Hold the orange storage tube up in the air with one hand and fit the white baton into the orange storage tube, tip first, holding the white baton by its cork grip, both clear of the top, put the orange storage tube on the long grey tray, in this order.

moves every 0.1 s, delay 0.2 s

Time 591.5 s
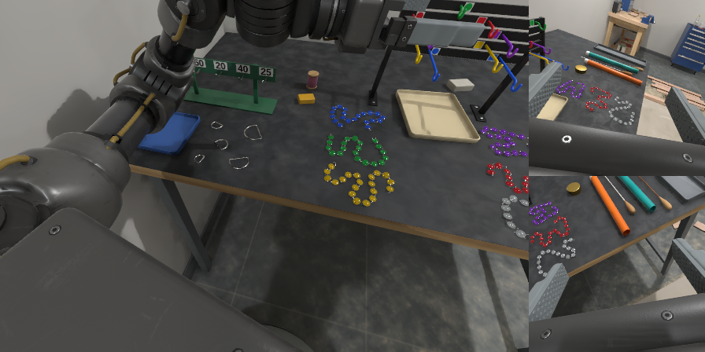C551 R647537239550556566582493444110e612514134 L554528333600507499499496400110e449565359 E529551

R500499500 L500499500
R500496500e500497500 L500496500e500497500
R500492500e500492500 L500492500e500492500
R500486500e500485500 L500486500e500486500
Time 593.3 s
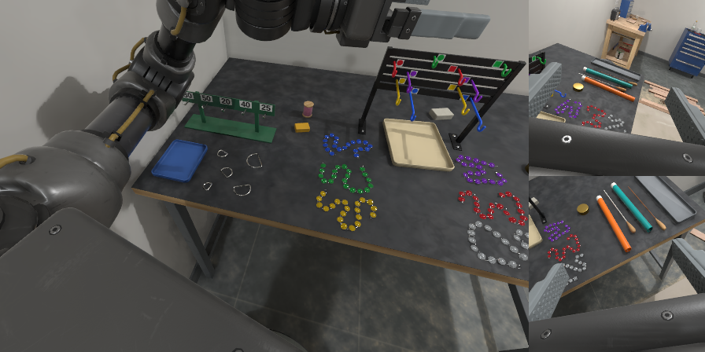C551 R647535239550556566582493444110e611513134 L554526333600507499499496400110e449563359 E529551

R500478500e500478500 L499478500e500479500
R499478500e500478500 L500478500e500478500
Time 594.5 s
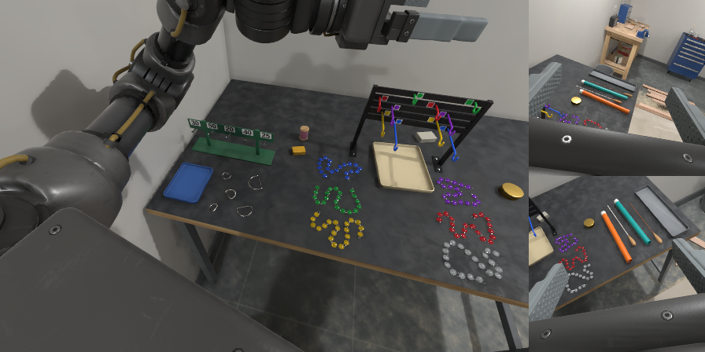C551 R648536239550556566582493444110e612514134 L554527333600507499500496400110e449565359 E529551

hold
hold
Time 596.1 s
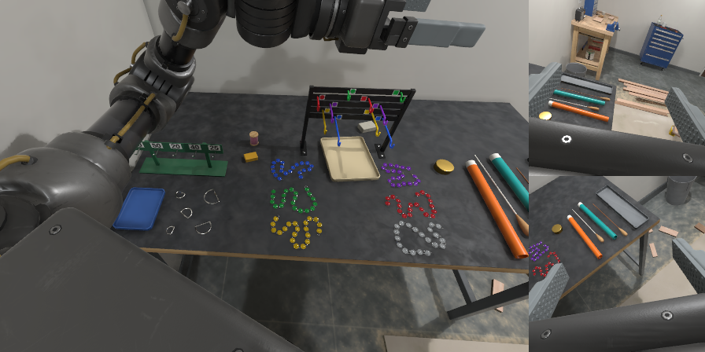C551 R647537239550556566582494444110e612515134 L554528333600507499499496400110e449565359 E529551

L501500501 B550497432
B555496425
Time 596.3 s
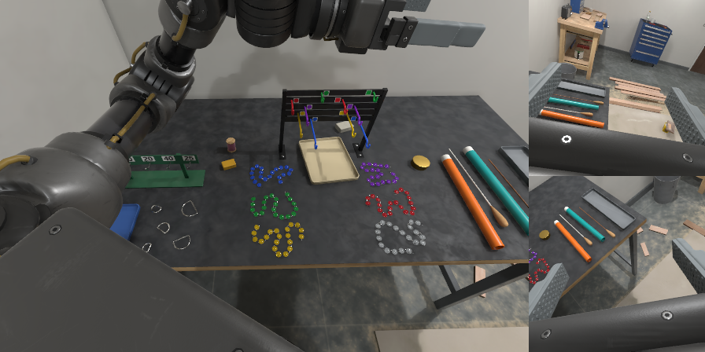C551 R648537238550556566582493444110e613515134 L554528333600507499500496400110e449565359 E529551

R502501499 B557496422
B558496419
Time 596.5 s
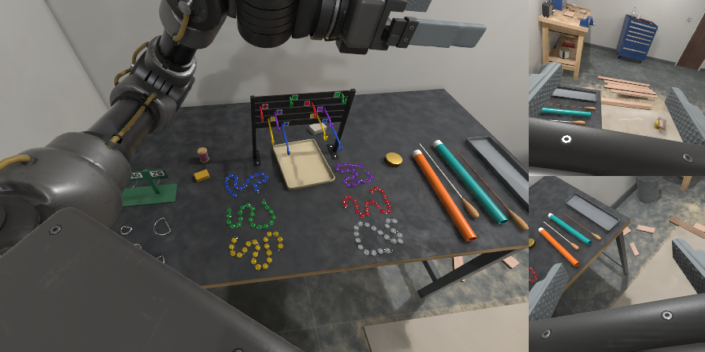C551 R648537238550556566582493443110e613515134 L555527333600507499499496400110e450565359 E529551

L501500499 B560495418
B562495414
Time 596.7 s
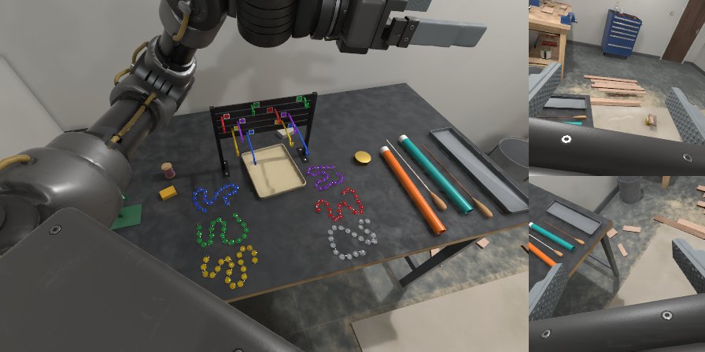C551 R647537238550556566582493444110e613515134 L555528333600507499499496400110e444565354 E529551

B562495416
B560495419
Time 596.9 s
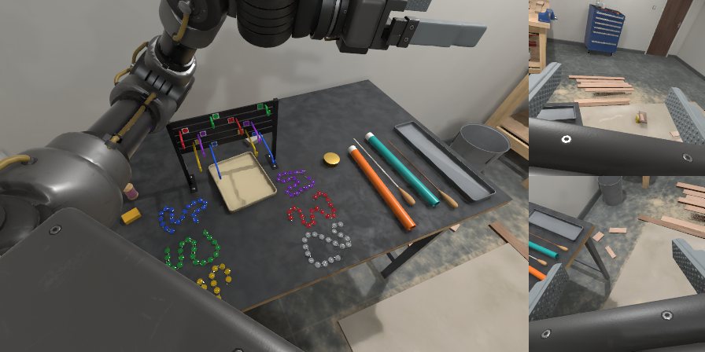C551 R647537238550556566582493444110e614515135 L555528333600507499499496400110e443565354 E529551

B557495421
B555496424
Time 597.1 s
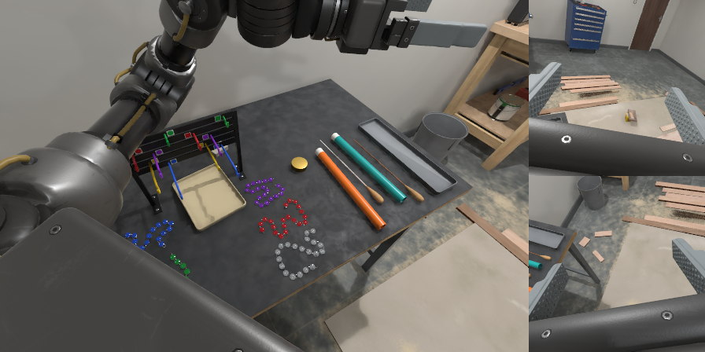C551 R647537238550556566582493444110e612515133 L555528333600507499499496400110e449565358 E529551

B551496432
B547497436
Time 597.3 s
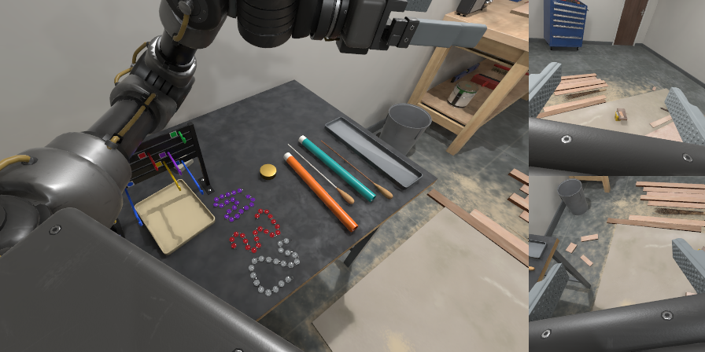C551 R647537238550556566582493444110e613515133 L555528333600507499499496400110e444565354 E529551

R500500500 B542497443
B536498452
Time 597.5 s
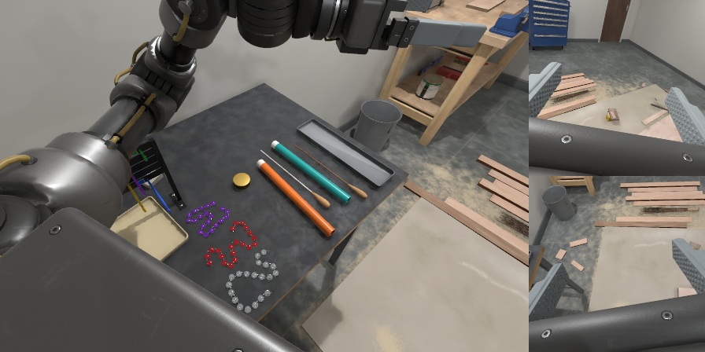C551 R647537238550556566582493444110e612515133 L555528333600507499499496400110e449565358 E529551

R499499499 B530498459
L498499498 B524499468
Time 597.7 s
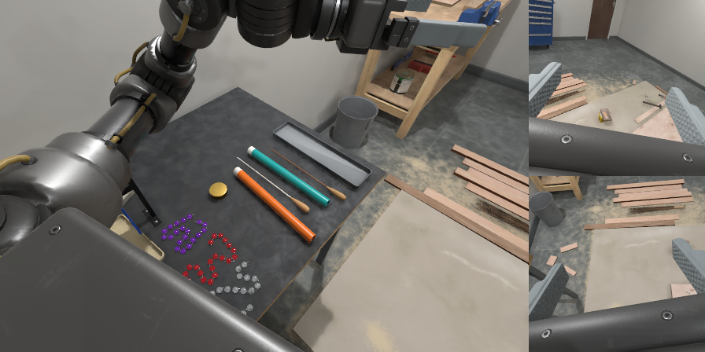C551 R647537238550556566582493444110e612515133 L555528333600507499499496400110e449565358 E529551

R498498499 B517499478
L497499499 B510499487
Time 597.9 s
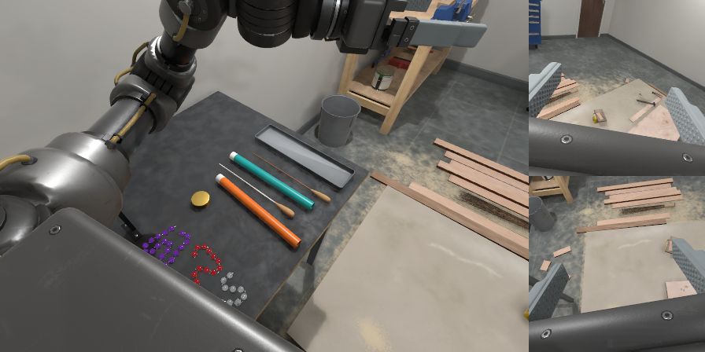C551 R647537238550556566582494444110e612515133 L555528333600507499499496400110e449565358 E529551

R498499501 L497499500
hold
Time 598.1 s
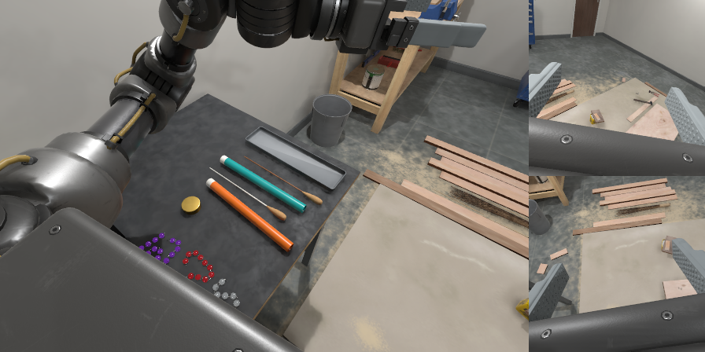C551 R647537239550556566582494444110e612515134 L554528333600507499499496400110e449565358 E529551

hold
hold
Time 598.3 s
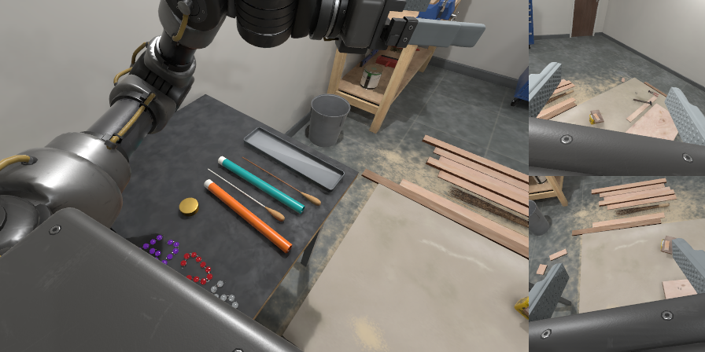C551 R647537239550556566582493444110e612514134 L554528333600507499499496400110e449565358 E529551

hold
hold
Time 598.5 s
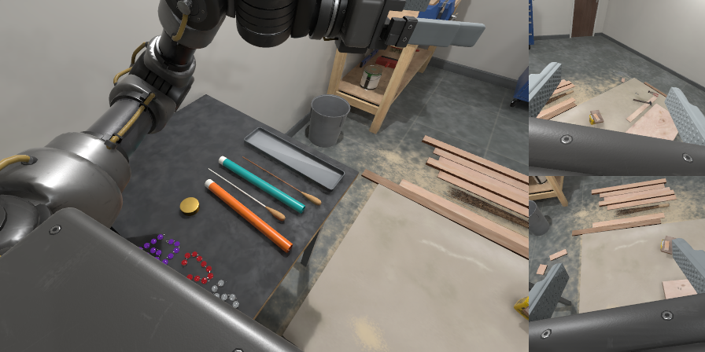C551 R647537239550556566582493444110e613514134 L554528333600507499499496400110e449565359 E529551

hold
hold
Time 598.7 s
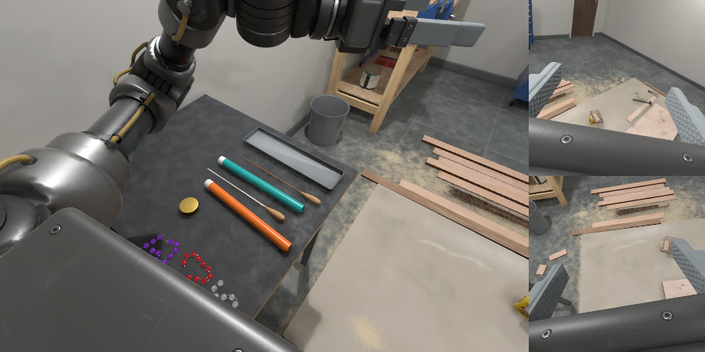C551 R647537239550556566582493444110e612514134 L554528333600507499500496400110e449565359 E529551

R501511503501499504486 L494510506499498500488 B500500500
R503524508502497509472 L489520514497495501476
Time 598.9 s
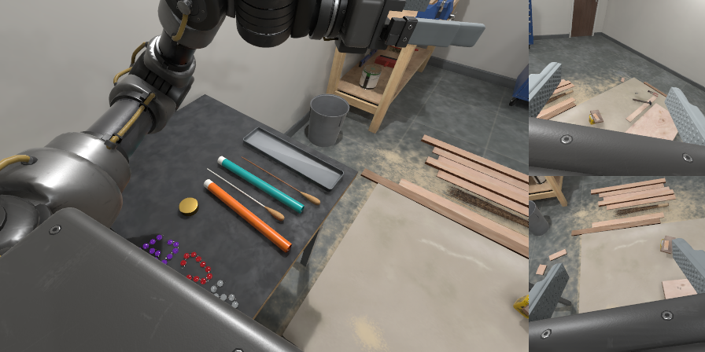C551 R647537239550556566582493444110e612514134 L554528333600507499499496400110e449565359 E529551

R503540517503495514500 L484530520493490503500
R501547525503493516476 L484531522490486504474
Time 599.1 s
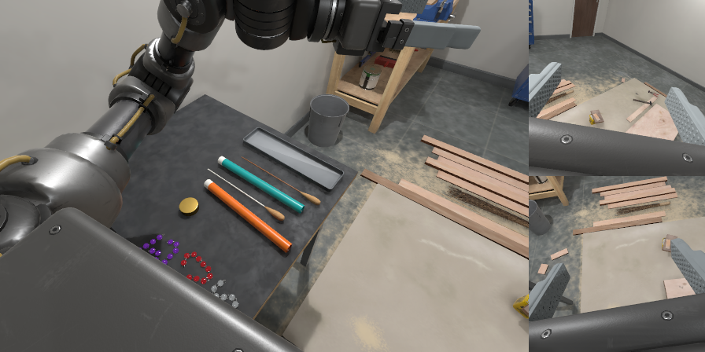C551 R648539240548557567583496444100e613515134 L553530334600507501501495400108e448566359 E529551

R495551532502490517500 L482532520488483504500
R490548536501489516486 L482531519488482504488
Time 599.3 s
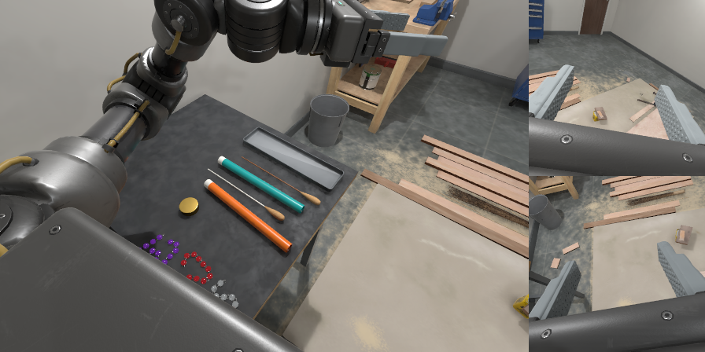C551 R648547243539560570585506447075e618521135 L550536338599509507508490401079e444570358 E529551

R484544541500488515500 L481531517487482504500
R479541544500487513486 L481532517487482505488e487480503
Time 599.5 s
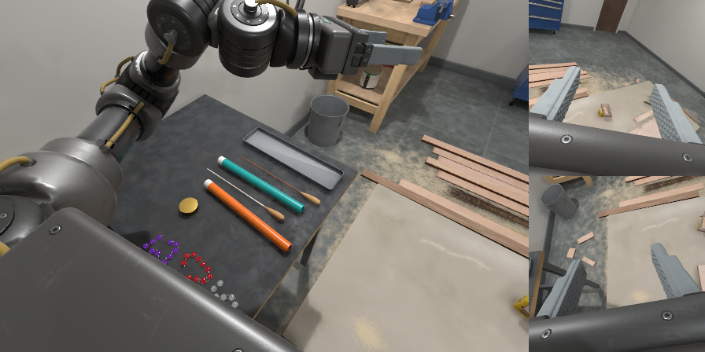C551 R647557249527563573587516453062e624528139 L546542342598513518520483404067e440570358 E529551

R475537546499486512500 L481532516487482505500e485467504
R472534545498486510500 L480532514488482505500e486456504
